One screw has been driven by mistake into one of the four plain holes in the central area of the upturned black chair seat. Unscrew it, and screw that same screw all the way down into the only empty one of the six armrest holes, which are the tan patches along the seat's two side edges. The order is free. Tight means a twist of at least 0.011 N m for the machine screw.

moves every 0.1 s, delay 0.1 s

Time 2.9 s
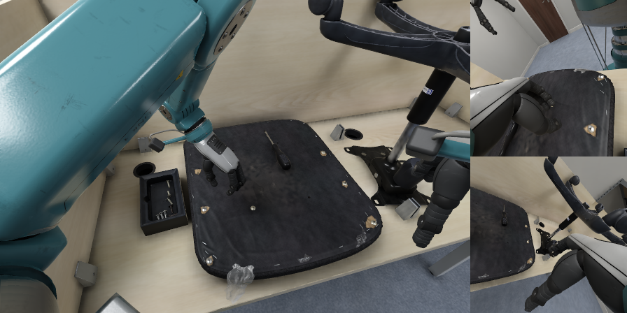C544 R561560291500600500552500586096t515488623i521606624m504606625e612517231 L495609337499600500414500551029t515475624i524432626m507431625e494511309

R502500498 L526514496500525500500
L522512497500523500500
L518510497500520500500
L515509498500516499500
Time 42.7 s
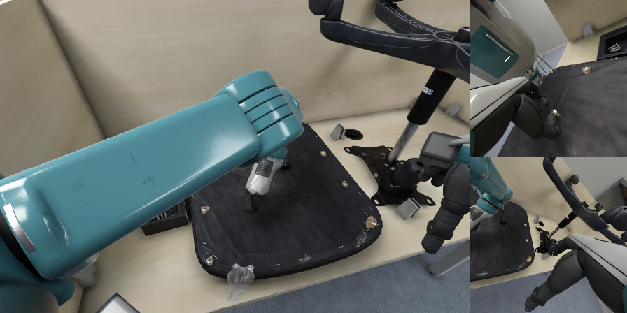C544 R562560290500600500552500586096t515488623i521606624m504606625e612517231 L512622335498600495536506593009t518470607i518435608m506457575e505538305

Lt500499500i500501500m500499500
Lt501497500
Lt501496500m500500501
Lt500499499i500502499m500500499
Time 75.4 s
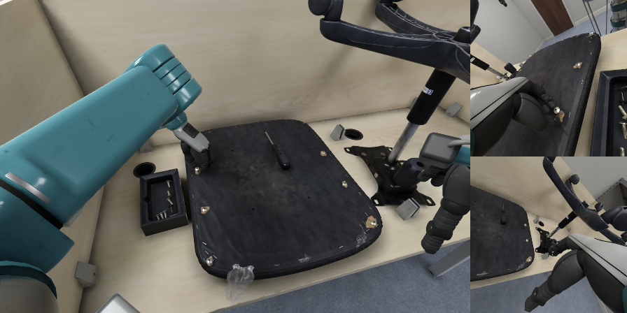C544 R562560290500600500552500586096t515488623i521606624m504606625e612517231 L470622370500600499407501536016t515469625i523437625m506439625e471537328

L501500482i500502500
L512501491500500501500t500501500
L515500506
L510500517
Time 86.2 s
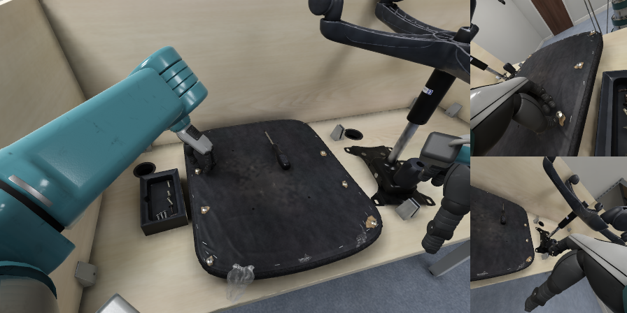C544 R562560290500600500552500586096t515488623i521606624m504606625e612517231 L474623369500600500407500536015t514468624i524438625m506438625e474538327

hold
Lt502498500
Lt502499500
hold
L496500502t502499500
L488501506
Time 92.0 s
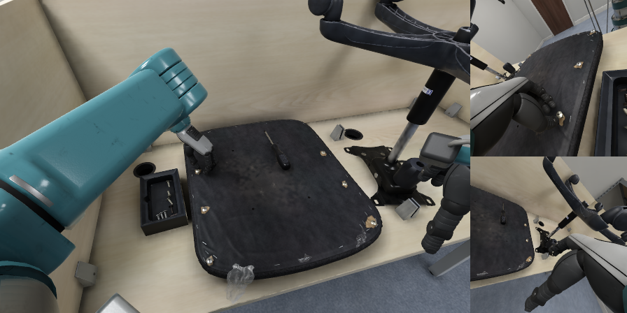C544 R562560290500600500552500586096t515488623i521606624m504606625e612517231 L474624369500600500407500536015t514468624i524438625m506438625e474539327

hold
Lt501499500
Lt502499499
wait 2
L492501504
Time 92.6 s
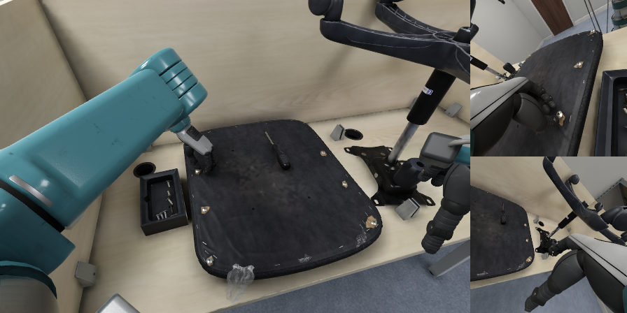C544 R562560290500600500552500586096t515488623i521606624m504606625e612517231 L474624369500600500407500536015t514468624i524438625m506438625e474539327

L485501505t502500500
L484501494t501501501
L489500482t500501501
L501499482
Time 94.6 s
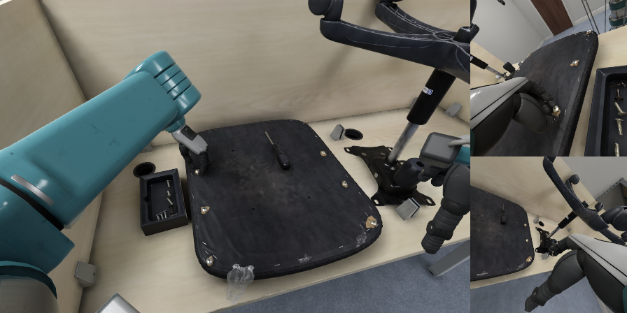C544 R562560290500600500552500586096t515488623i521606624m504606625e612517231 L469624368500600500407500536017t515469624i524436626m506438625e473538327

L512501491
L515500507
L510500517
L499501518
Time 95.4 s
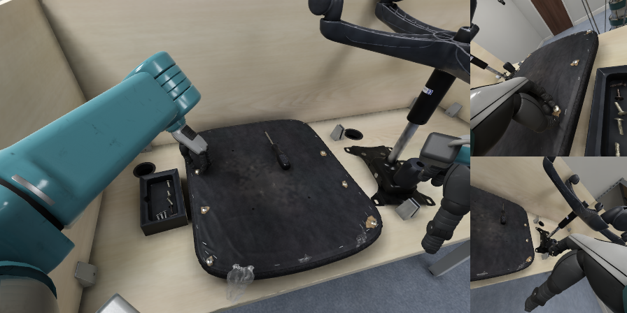C544 R562560290500600500552500586096t515488623i521606624m504606625e612517231 L469624368500600500407500536016t515468624i524436626m506438625e473538327

L512501490
L515500506
L510500517
L499500518
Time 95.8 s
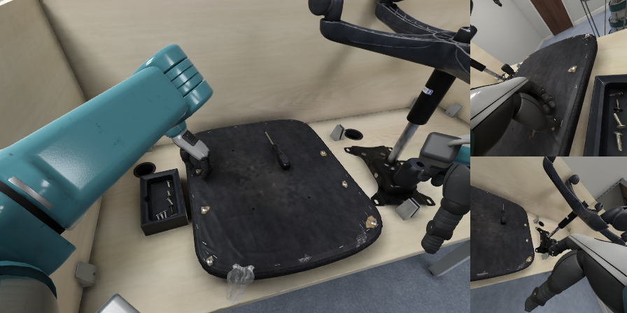C544 R562560290500600500552500586096t515488623i521606624m504606625e612517231 L472624367499600500407499536018t518471625i524438625m506438625e475539327

L490502511t497496499
L485501495
L489500481t500500499
L501499482t500501500
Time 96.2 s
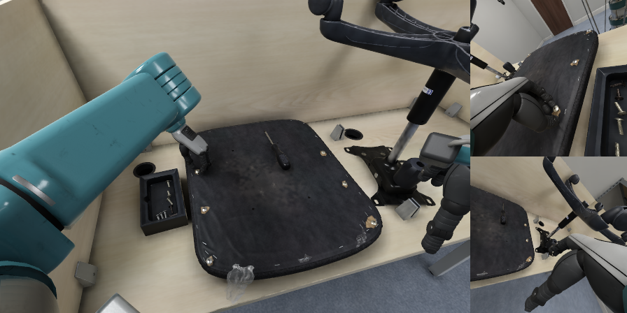C544 R562560290500600500552500586096t515488623i521606624m504606625e612517231 L469625368500600500407500536016t515468624i524436626m506438625e473539327

L512500491
L515500506m500501500
L510500516
L499501518t499498500
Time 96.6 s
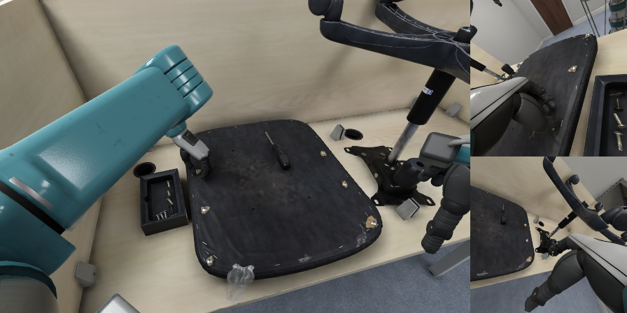C544 R562560290500600500552500586096t515488623i521606624m504606625e612517231 L472624367499600500407500536019t517472625i524438625m506438625e475539327

L489502511t498496499
L485500495
L489499481t500499500
L501500482e511488496
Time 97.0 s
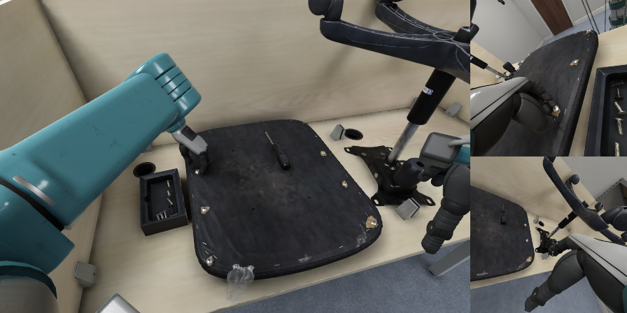C544 R562560290500600500552500586096t515488623i521606624m504606625e612517231 L469625368500600500407500536016t515468624i524436626m506438625e473539327

L512501491
L515500506
L512500516
L507500514
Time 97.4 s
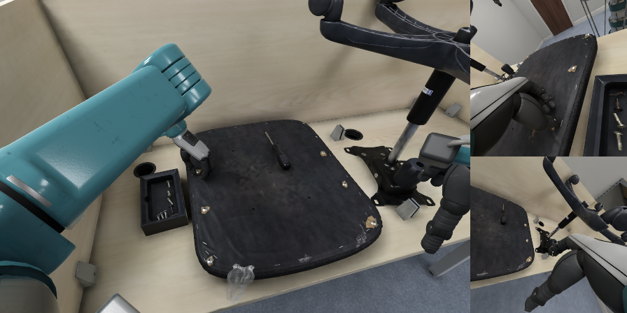C544 R562560290500600500552500586096t515488623i521606624m504606625e612517231 L472625367499600500407499536018t518471625i524438625m506438625e474539327

Lt497496499
Lt499496499
hold
hold
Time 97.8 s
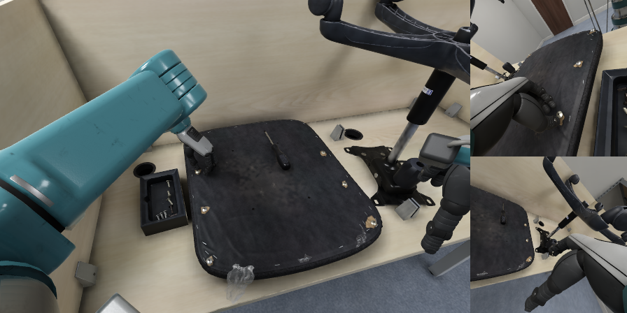C544 R562560290500600500552500586096t515488623i521606624m504606625e612517231 L474625369500600500407500536016t514469625i524438625m506438625e474539327

hold
hold
hold
L499500501t501498500i500501500m500501500
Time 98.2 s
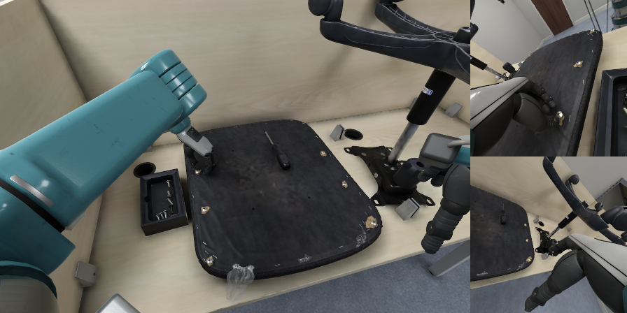C544 R562560290500600500552500586096t515488623i521606624m504606625e612517231 L474625369500600500407500536016t514468624i524438625m506438625e474539327

L492500504t501497499m500502499
L485500505t501493498i499504499m500503499
L484500494t501500500i500501500m500501500
L489500481t500502501i500501500
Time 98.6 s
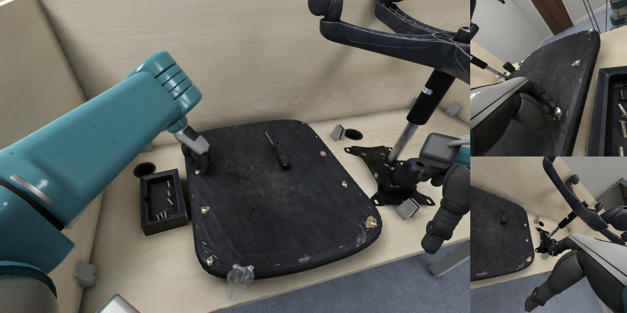C544 R562560290500600500552500586096t515488623i521606624m504606625e612517231 L470624370500600500407500536010t515464623i524437626m506440625e471540328

L501501482
L511503490
L515501506
L511499517
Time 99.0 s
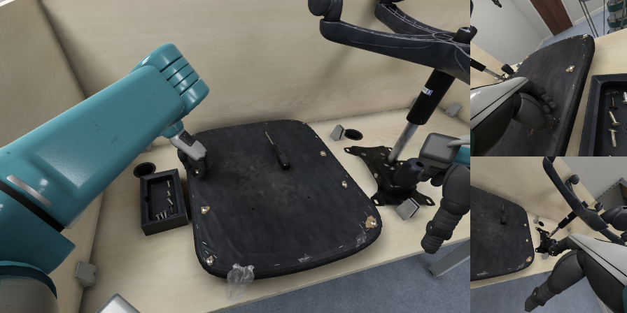C544 R562560290500600500552500586096t515488623i521606624m504606625e612517231 L472625365500600500407500536013t515468625i524439625m506440625e475538326

L500500518
L490502511t497496499
L485501495
L489499481t500499500
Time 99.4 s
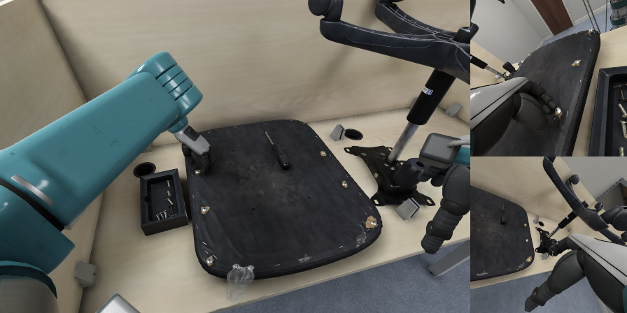C544 R562560290500600500552500586096t515488623i521606624m504606625e612517231 L470625370500600500407500536014t515467624i524437626m506440625e471540328

L500500482
L511501491
L515501506
L511500516
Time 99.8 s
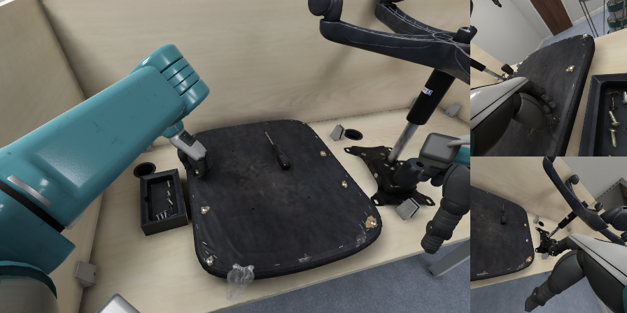C544 R562560290500600500552500586096t515488623i521606624m504606625e612517231 L472625365500600500407500536013t516467625i524439626m506440625e475538326

L499500518
L490502512t495497499
L485501495
L489499481t500499500
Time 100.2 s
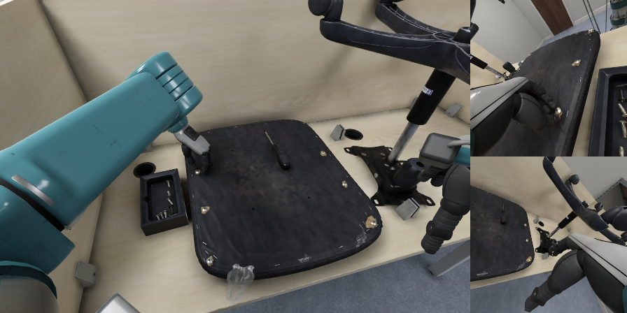C544 R562560290500600500552500586096t515488623i521606624m504606625e612517231 L470625370500600500407500536013t515467625i524438626m506440625e471540327

L500500482t501500500
L511502491
L515501506
L511499516
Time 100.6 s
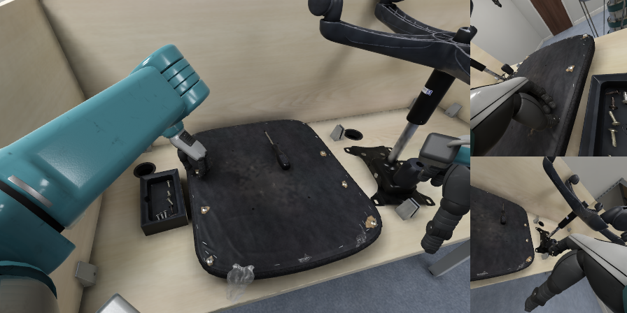C544 R562560290500600500552500586096t515488623i521606624m504606625e612517231 L472625365500600500407500536013t516467625i524439626m506440625e476538326

L499500517
L489502511t496497499
L485501495
L489499481t499500500
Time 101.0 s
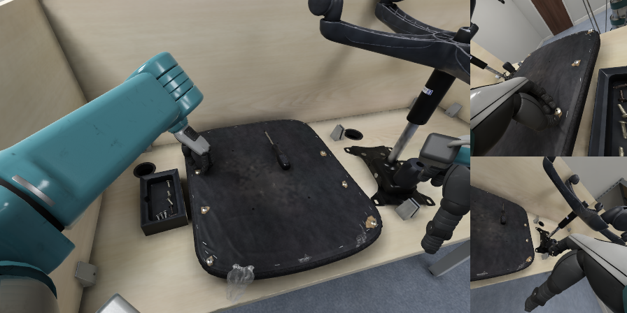C544 R562560290500600500552500586096t515488623i521606624m504606625e612517231 L470625370500600500407500536013t515467624i524438626m506440625e472540327

L501500482
L511502491
L515501506
L512499516t501500500
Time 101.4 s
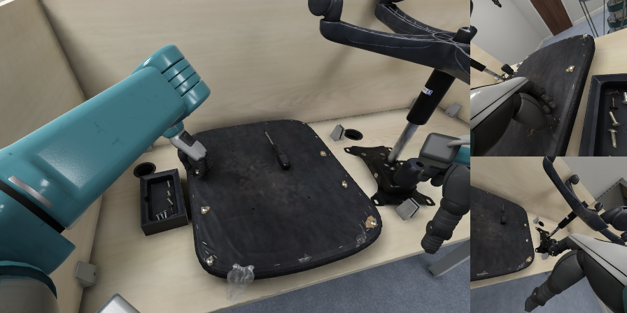C544 R562560290500600500552500586096t515488623i521606624m504606625e612517231 L472625365500600500407500536013t515467625i524439626m506440625e476538326

L507500514
Lt497497499
Lt498497499
hold
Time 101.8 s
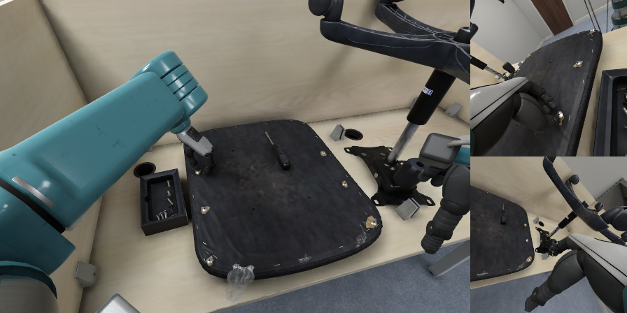C544 R562560290500600500552500586096t515488623i521606624m504606625e612517231 L474625369500600500407500536013t515468624i524439625m506440625e474540327

hold
hold
Lt501499500
hold
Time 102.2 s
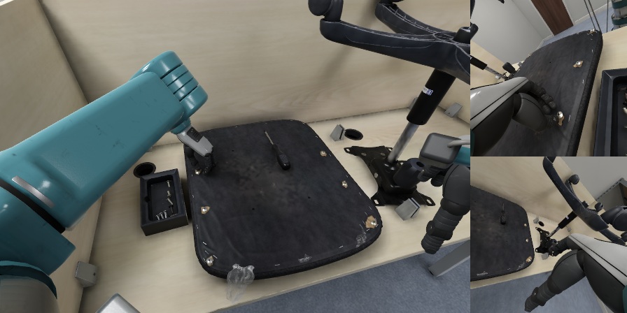C544 R562560290500600500552500586096t515488623i521606624m504606625e612517231 L474625369500600500407500536012t514466624i524439625m506440625e474540327

hold
L499500501
L492500504
L485501505t501500500
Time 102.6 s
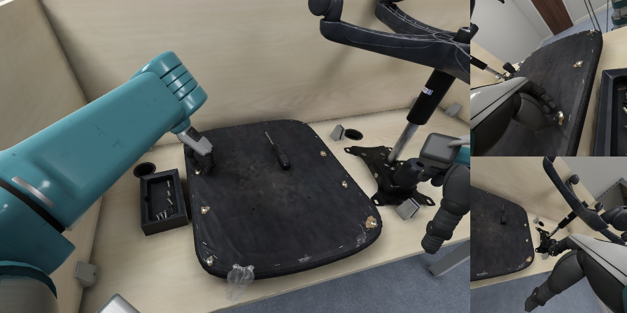C544 R562560290500600500552500586096t515488623i521606624m504606625e612517231 L473625370500600500407500536011t515466624i524439625m506440625e473540327

L484501494t501501500
L489501482
L501501482t500501500
L511502490
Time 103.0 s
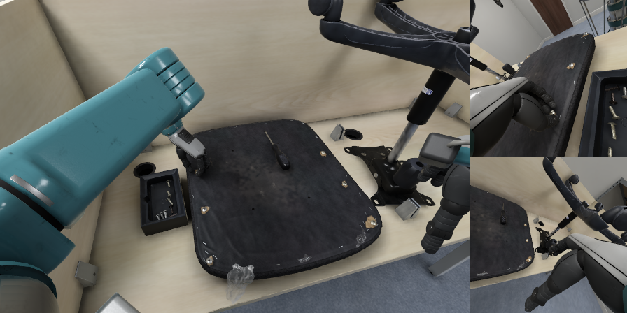C544 R562560290500600500552500586096t515488623i521606624m504606625e612517231 L469625365500600500407500536013t515467624i524439626m506439625e474538327

L515501506
L511500517
L499500518t498499500
L489502511t497497500
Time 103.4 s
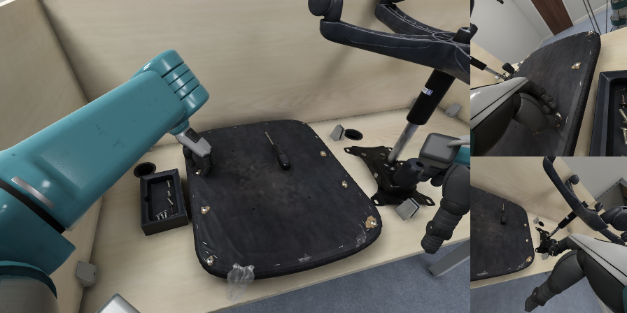C544 R562560290500600500552500586096t515488623i521606624m504606625e612517231 L473625370500600500407500536013t516468624i524439625m506440625e473540327

L485500495
L489499481
L500500481t500501500
L511502490t500501500
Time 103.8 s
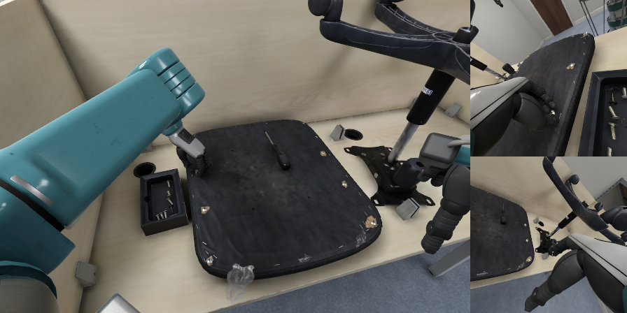C544 R562560290500600500552500586096t515488623i521606624m504606625e612517231 L469625365500600500407500536012t515467624i524439626m506439625e474538327

L515501506
L511500517
L499500518t499499500
L489501511t498497499
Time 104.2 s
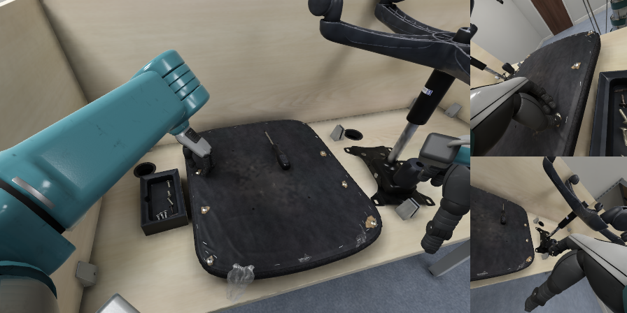C544 R562560290500600500552500586096t515488623i521606624m504606625e612517231 L473625370500600500407500536014t516468625i524439625m506440625e473541327

L485500495
L489500481
L501500482e511488496
L512501491
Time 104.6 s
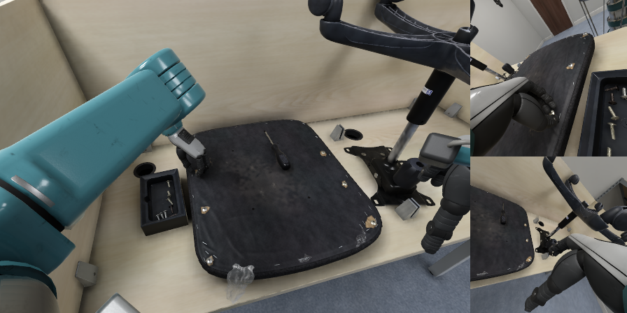C544 R562560290500600500552500586096t515488623i521606624m504606625e612517231 L469625365500600500407500536012t515466624i524439626m506439625e474538327

L515501506
L512500516
L506500514t499500500
Lt497499500
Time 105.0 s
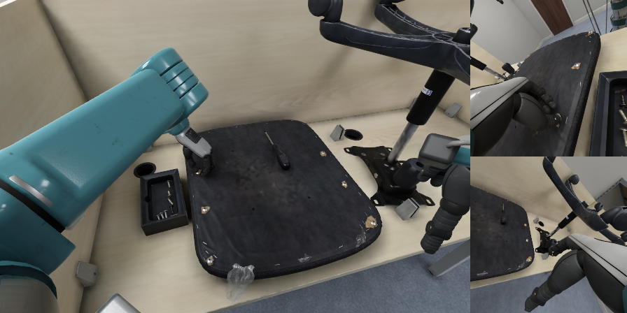C544 R562560290500600500552500586096t515488623i521606624m504606625e612517231 L474625369500600500407500536013t516467624i524439625m506440625e474539327

L501501501
hold
Lt499499500
hold
hold
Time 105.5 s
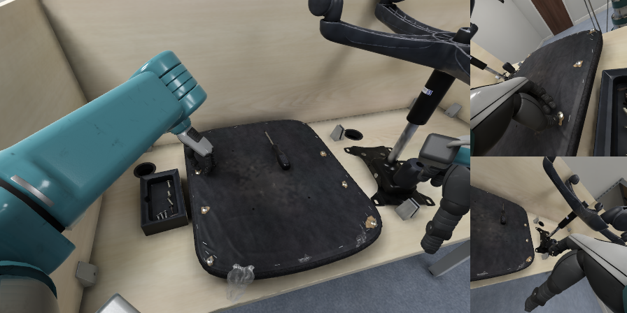C544 R562560290500600500552500586096t515488623i521606624m504606625e612517231 L474625369500600500407500536012t514467624i524439625m506440625e474540327

hold
Lt501502500i500498500
Lt501511502i500487503m499507494
Lt501527503i499471503m499518476
Lt501534500i494468500m500517460
Lt501533496i495473497m501507460
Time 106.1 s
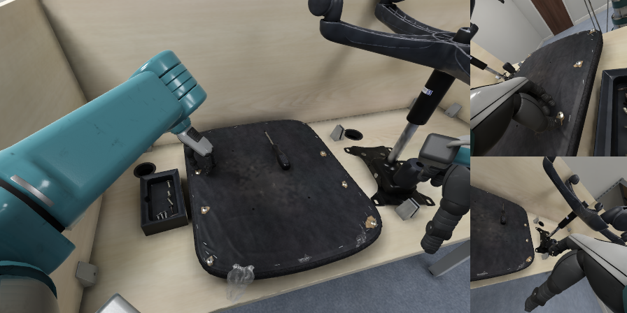C544 R562560290500600500552500586096t515488623i521606624m504606625e612517231 L474625369500600500407500536033t515485628i523419629m505454609e474540327

Lt500522496i496485497m501500477
Li498489497m500500491
Li496489496m500500496
Li497494498m500499497
